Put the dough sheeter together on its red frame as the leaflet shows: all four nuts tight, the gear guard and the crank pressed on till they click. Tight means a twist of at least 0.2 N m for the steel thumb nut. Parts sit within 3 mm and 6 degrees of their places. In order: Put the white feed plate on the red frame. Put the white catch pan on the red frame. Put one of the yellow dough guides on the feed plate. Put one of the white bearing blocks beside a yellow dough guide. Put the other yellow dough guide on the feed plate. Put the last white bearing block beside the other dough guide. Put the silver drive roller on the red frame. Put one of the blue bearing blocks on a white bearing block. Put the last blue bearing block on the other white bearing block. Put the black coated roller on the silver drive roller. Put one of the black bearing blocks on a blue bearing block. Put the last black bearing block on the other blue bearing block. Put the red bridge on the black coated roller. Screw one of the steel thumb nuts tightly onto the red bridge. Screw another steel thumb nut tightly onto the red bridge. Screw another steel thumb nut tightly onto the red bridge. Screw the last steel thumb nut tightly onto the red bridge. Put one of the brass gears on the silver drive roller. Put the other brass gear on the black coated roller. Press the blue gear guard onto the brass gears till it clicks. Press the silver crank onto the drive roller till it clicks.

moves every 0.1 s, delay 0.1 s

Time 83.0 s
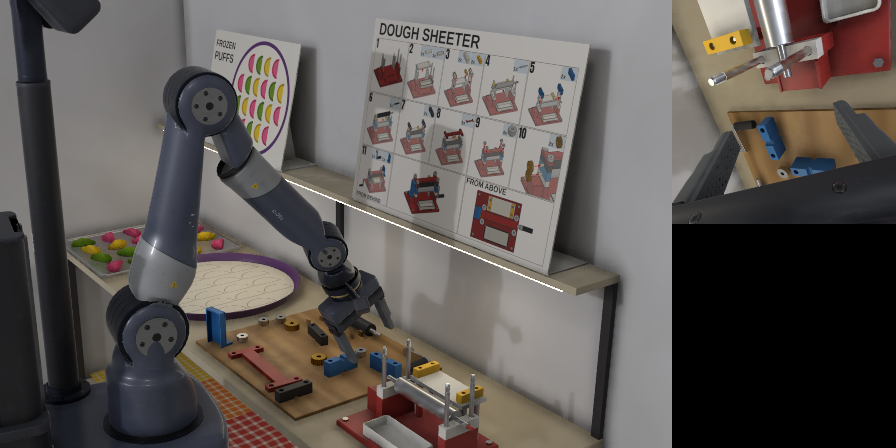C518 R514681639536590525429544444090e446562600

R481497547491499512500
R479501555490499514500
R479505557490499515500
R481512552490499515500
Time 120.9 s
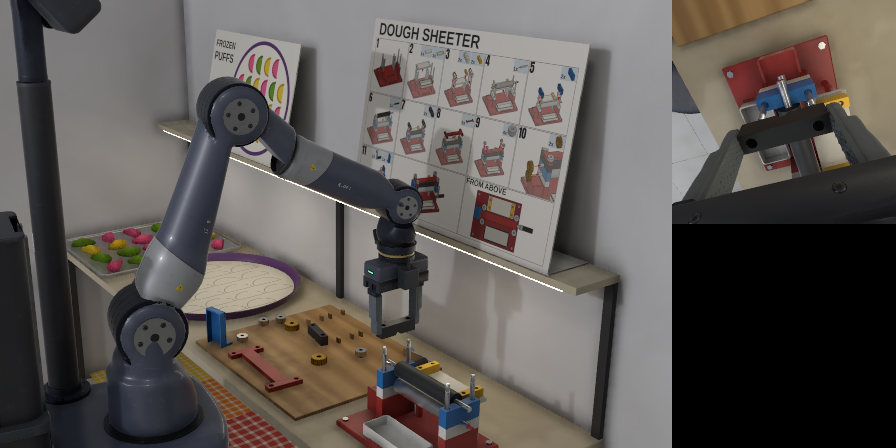C518 R525669631501600500582499557075e458567603

hold
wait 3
R500502499
R500504499
R499506499
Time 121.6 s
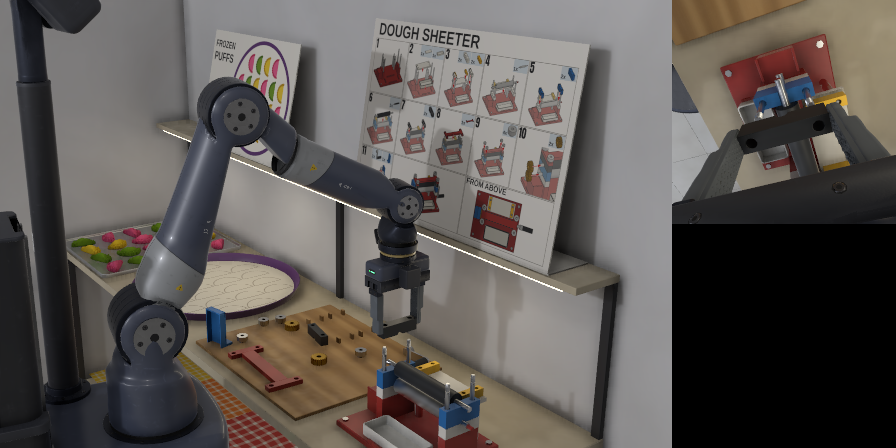C518 R525670631501600500582499557075e458567603

R499505499
R500505500
R500505500
R500505499
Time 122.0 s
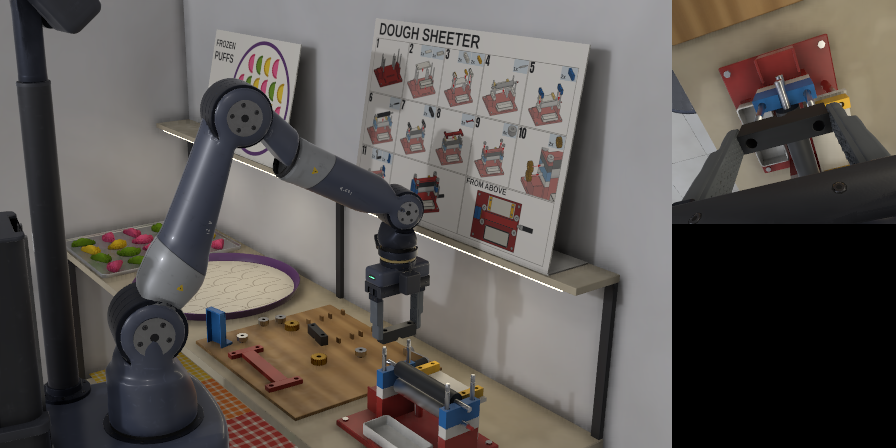C518 R525672631501600500582499557075e459567604

R499505499
R499505499
R499505500
R500505499
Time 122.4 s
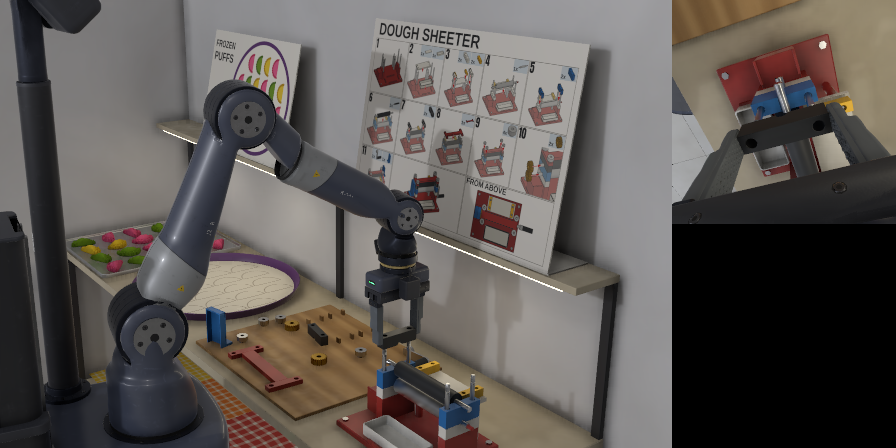C518 R525675631501600500582499557075e461568604

R500505499
R499505499
R499505500
R500505500
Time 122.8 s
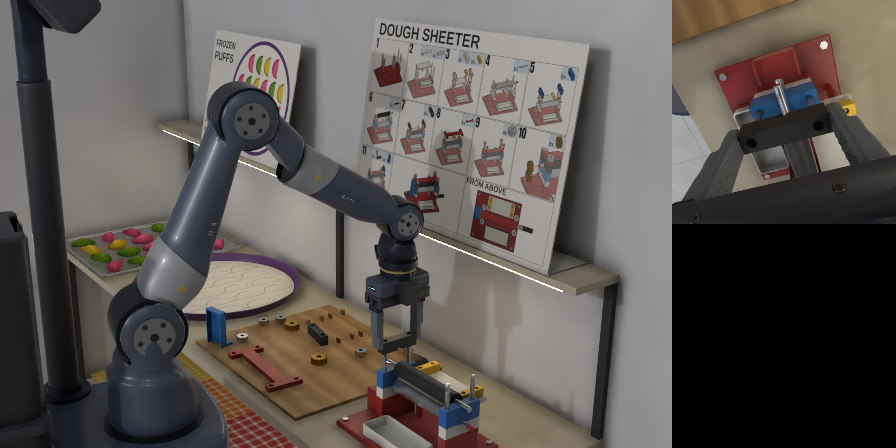C518 R525677631501600500582499557075e462569605

R500503499
hold
hold
R500501500
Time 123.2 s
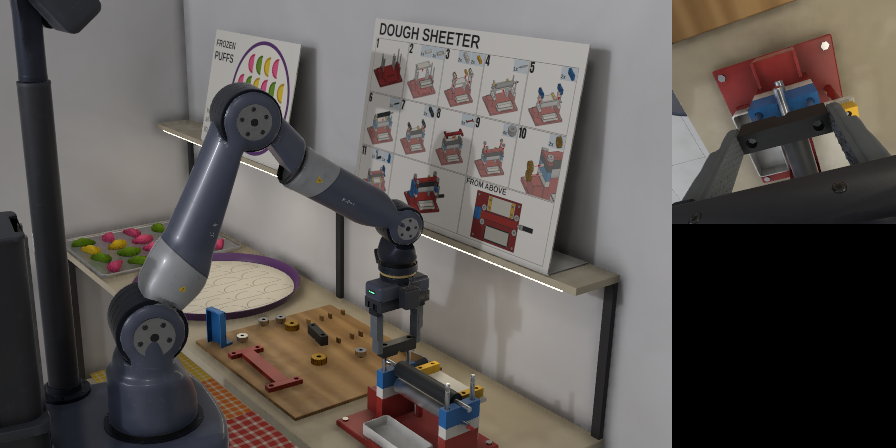C518 R525679631501600500582499557075e463569605

R500509500
R499517500
R500517499
R500512499500500499510
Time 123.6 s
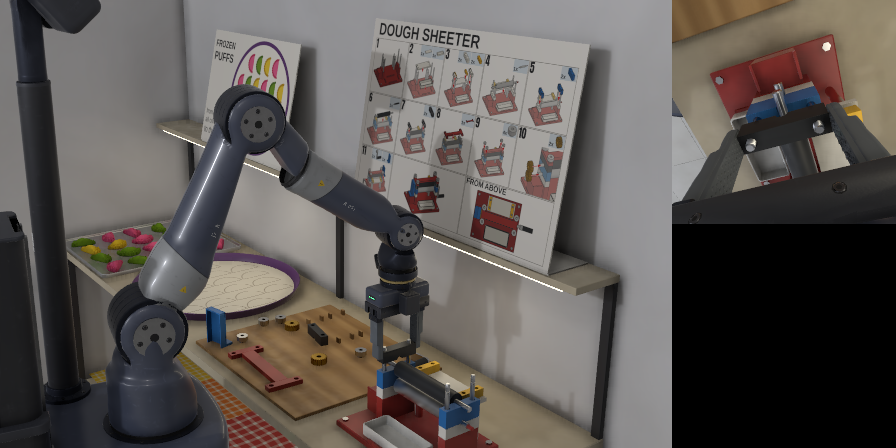C518 R525683631501600500582499557075e465570606

R499506499500500499508
hold
hold
hold
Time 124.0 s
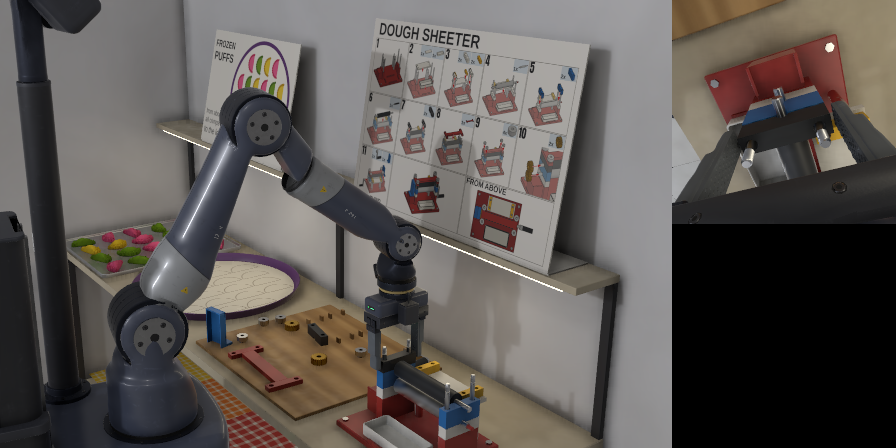C518 R525686631501600500582499557083e466571607

hold
R500489500500499500500
R499479501500497500500
R496476506500493500500
R493479513500489500500
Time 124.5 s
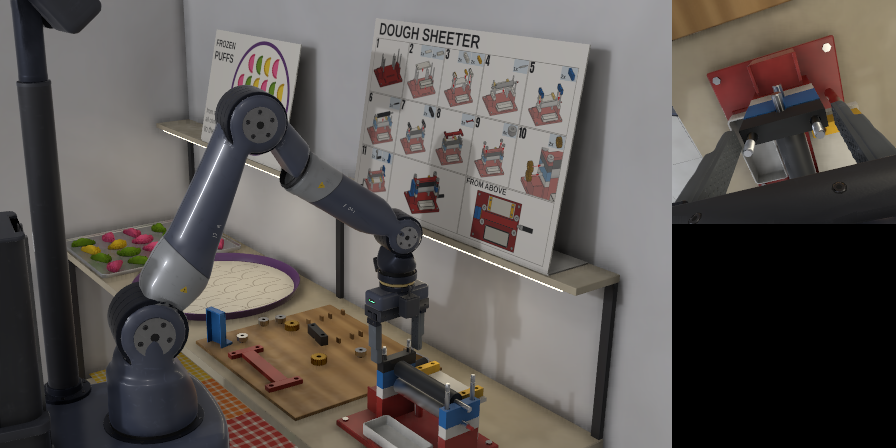C518 R525680631502600500580499560083e462569606

R488481526500483501500
R483485538500479501504
R478492548500477500500
R475497554500476500504
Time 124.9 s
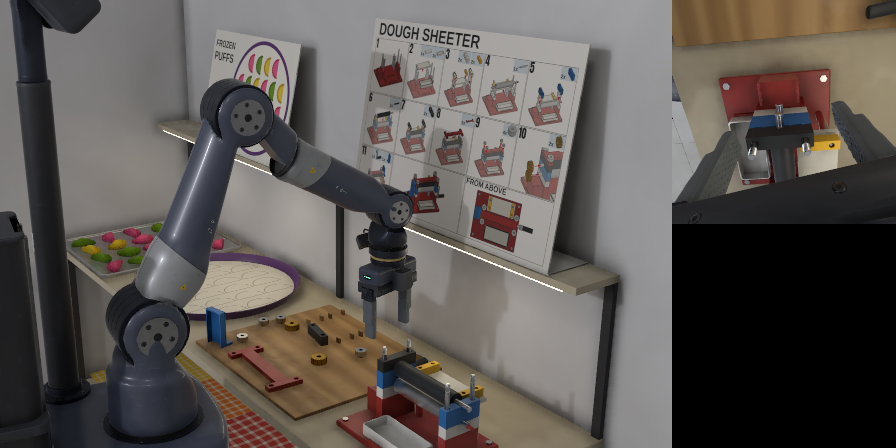C518 R520674642501600500565499576087e458568608

R473501557500475500500
R475505555501477501503
R475508556501477501500
R475511556501477500500
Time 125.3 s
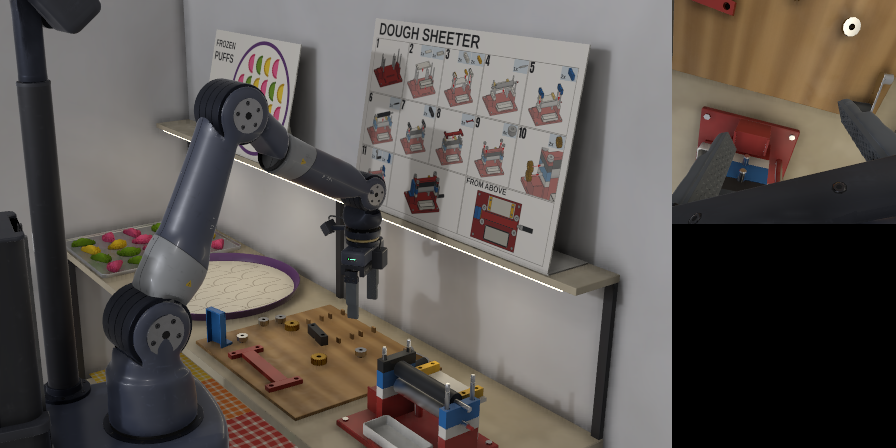C518 R509674666501600500534500594094e456570619

R475513555501478500500
R475515554501478500500
R475518555501477500500
R476519553501477501500
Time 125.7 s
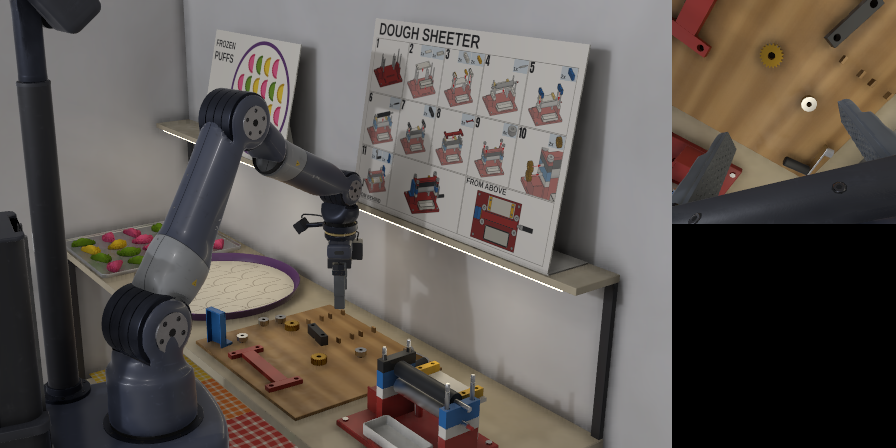C518 R498680690501600500500500600094e455576633

R478521547500478501500
R482522540501480500500
R488520527501485500500
R493516514501491500500
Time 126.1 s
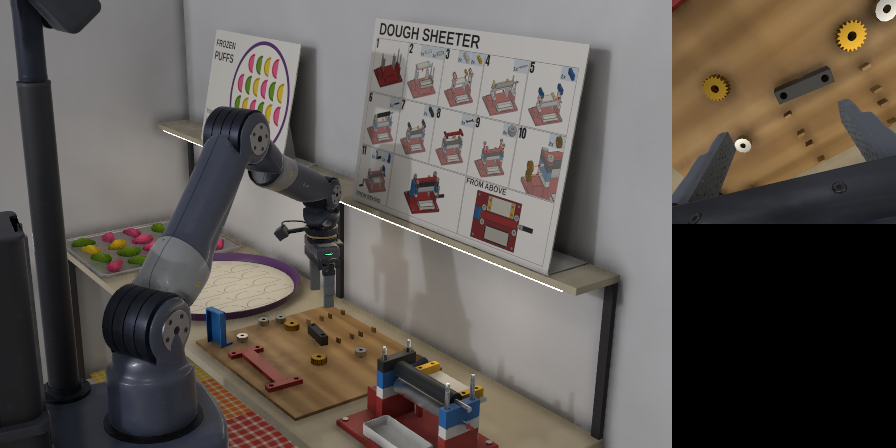C518 R488690713500600500465500594094e454589649

R497509504501496500500
hold
R500499499
hold
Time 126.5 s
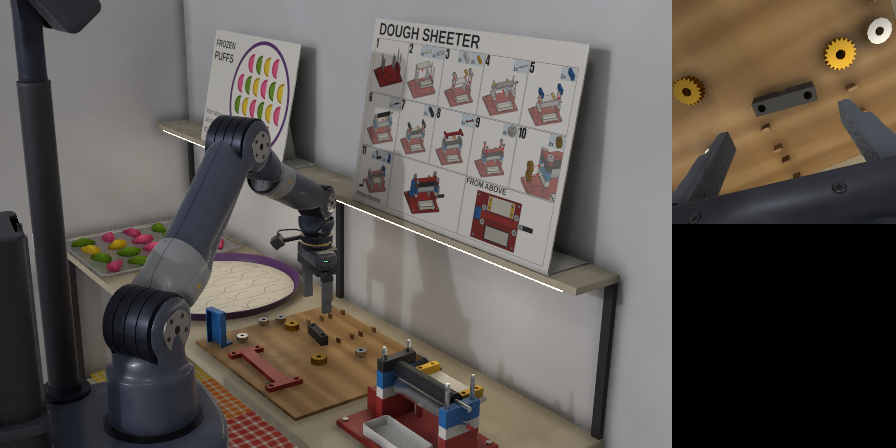C518 R487694716500600501459500591094e454590651

R500500499500500500497
R500507499500500500497
R500516499
R500526499
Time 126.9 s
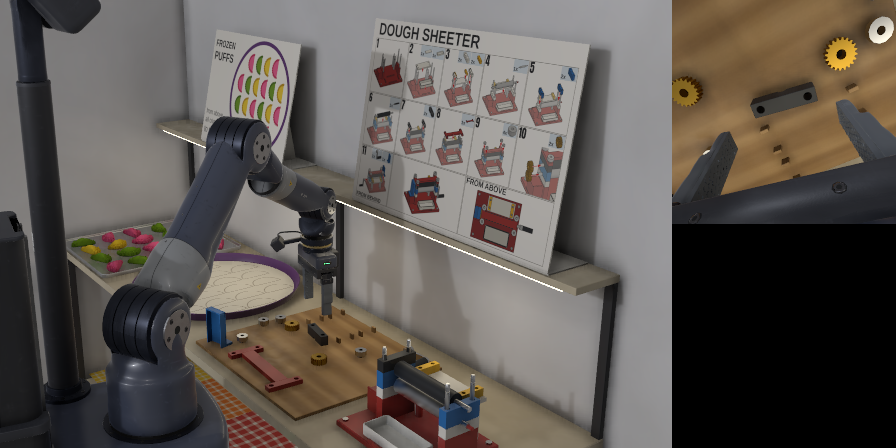C518 R487696716500600501459499591091e455591651

R500530499
R500527499
R500520499
R500515499
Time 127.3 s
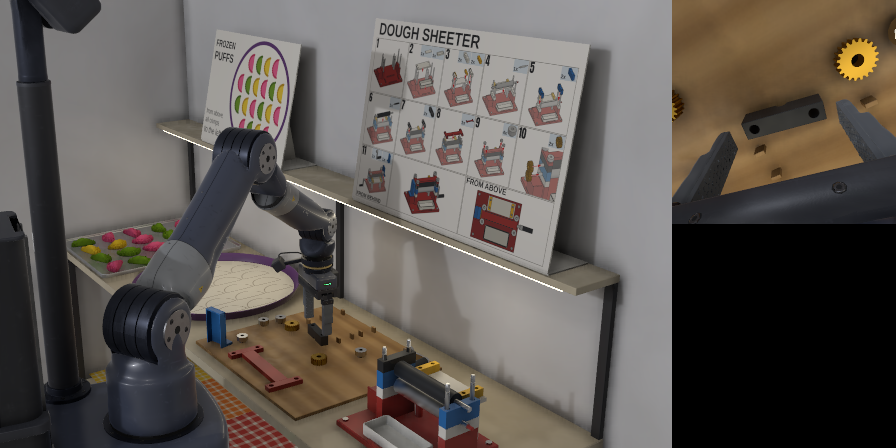C518 R487708716500600500459500591091e457597655

R500511499
R500506499
hold
R499499499
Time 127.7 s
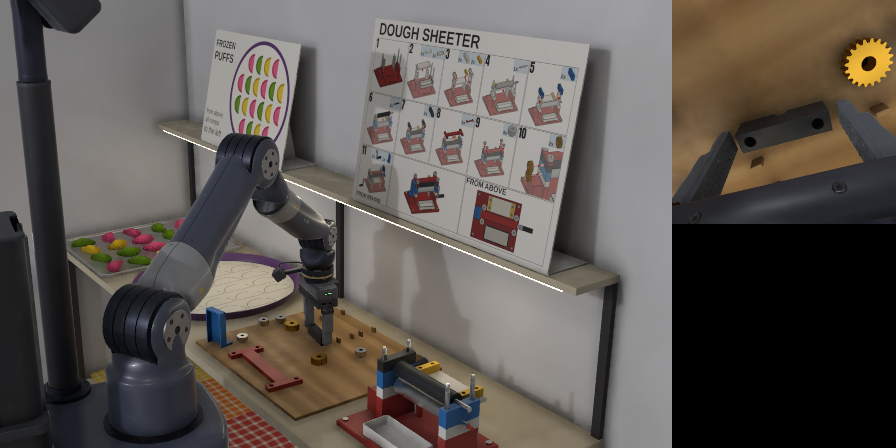C518 R487712716500600501459499591091e458600657

R499499499501500500475
hold
hold
hold
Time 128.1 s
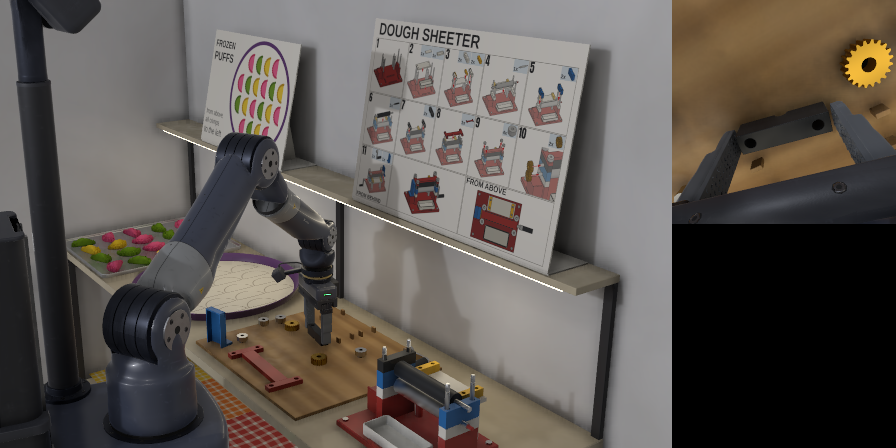C518 R487712716500600501459499591077e458599657

hold
hold
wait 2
R500488498500502500500
R502476495500504500500
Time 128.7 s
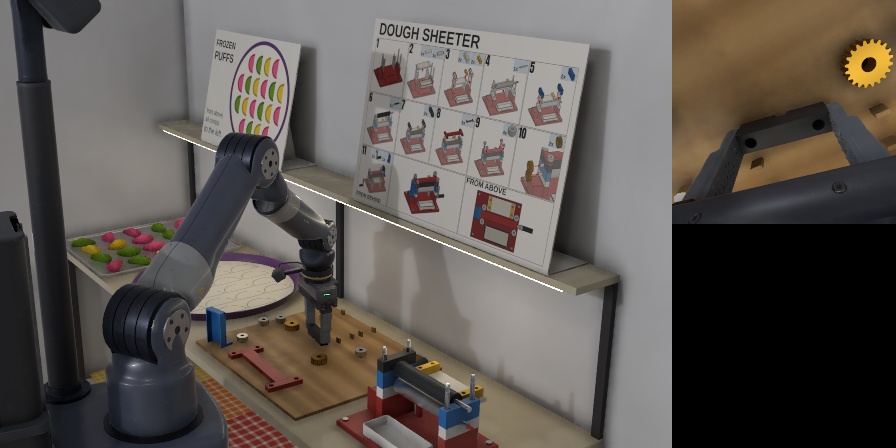C518 R487712716500600501460499592075e458599657

R508467484500509500500
R514464471500514500500
R520465459500517500500
R523469453499517500500
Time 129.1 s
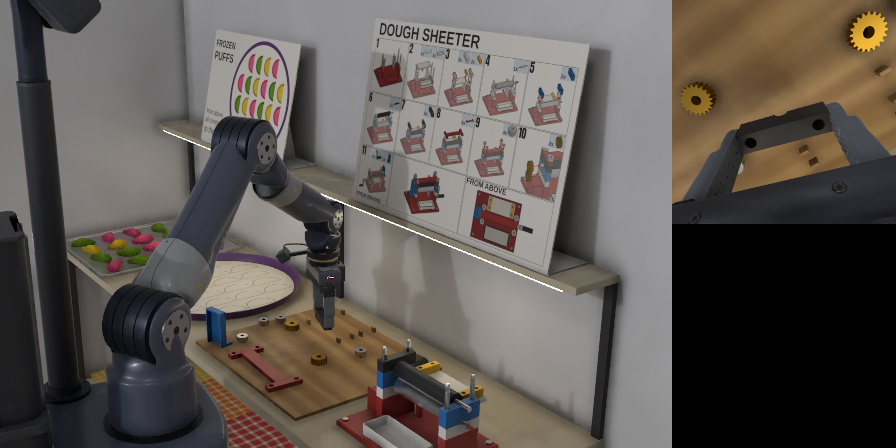C518 R492698707500600502475498597075e457591650

R524474451499516500500
R525475449499516500500
R525478449500515500500
R526479448500515500500
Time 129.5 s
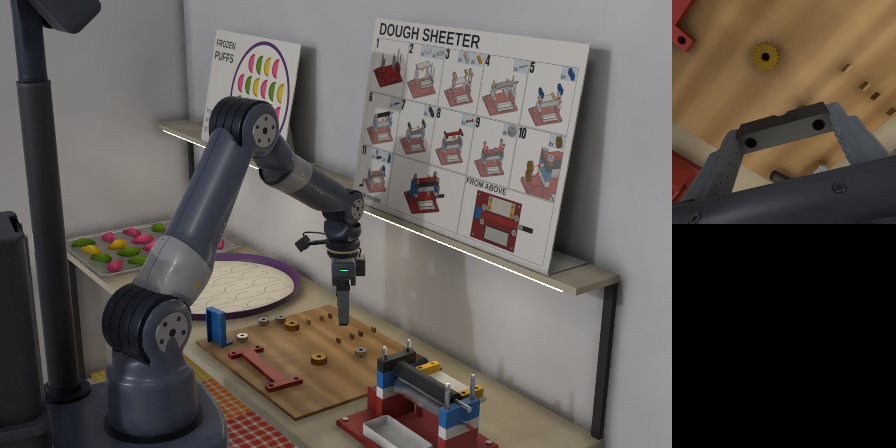C518 R502687687500600501499499600075e459579635

R527481447499515500500
R526482448499515500500
R527483447500515500500
R527484447500515500500
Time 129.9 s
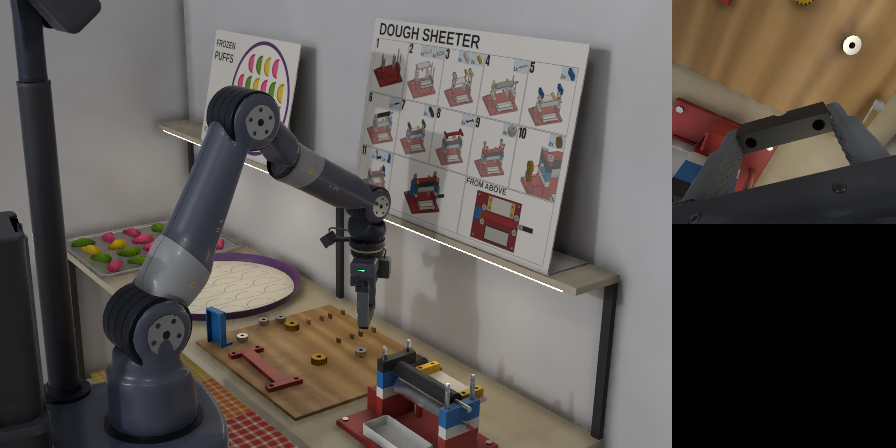C518 R514679664500600501521499598075e460573621

R527485446499515500500
R526486447499514500500
R528486446499515499500
R528487446500515499500
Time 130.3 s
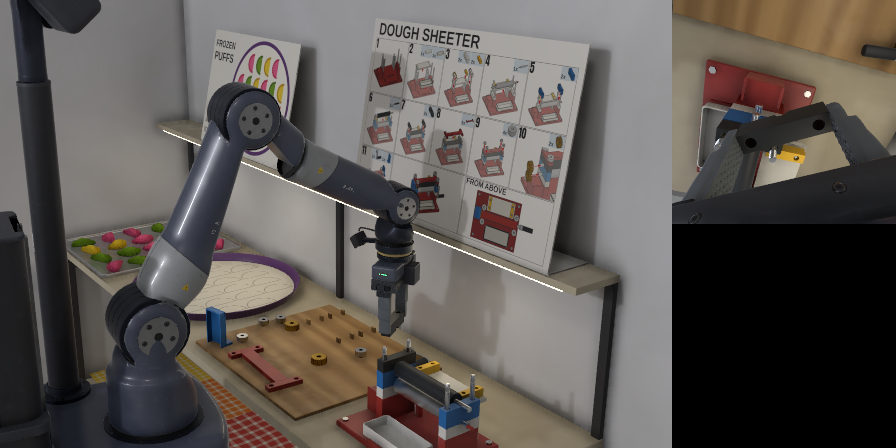C518 R526673641500600501542499591075e461570610

R527489447500515500500
R527490446499516500500
R527492447499516500500
R528493446500516500500
